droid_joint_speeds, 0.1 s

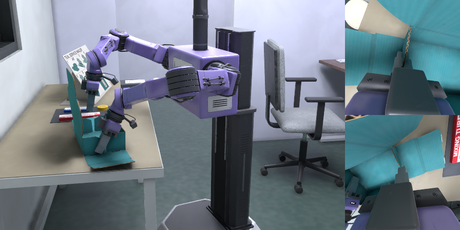R joints 114 40 72 109 -55 -96 108, 496 -133 114, 19 -5 -98, -22 -98 1, 0. L joints 106 39 64 118 -96 -77 109, 515 108 24, 49 -1 -87, -1 -100 0, 6. Torso joints 591. Base. Camera 758 1451 585, -35 -88 -31, -93 38 -2

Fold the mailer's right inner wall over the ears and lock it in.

[-0.12, 0.69, 0.00, 0.01, 0.16, -0.24, -0.89, 1.00, -0.01, 0.01, 0.00, 0.01, -0.02, 0.01, 0.00, 0.99, 0.003, 0.000, 0.000, 0.00]
